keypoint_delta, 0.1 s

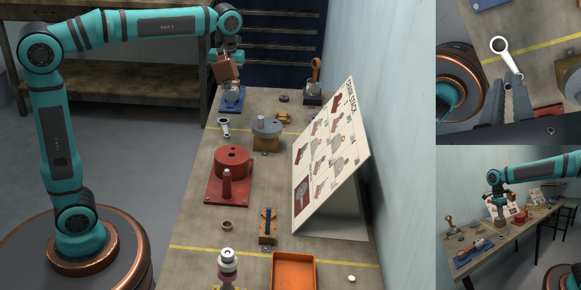R 24 687 1395, 0 100 -1, 98 0 -19, 11. Camera 853, 0 55 83, 100 1 0

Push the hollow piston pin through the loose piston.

R511503581511499498489499504
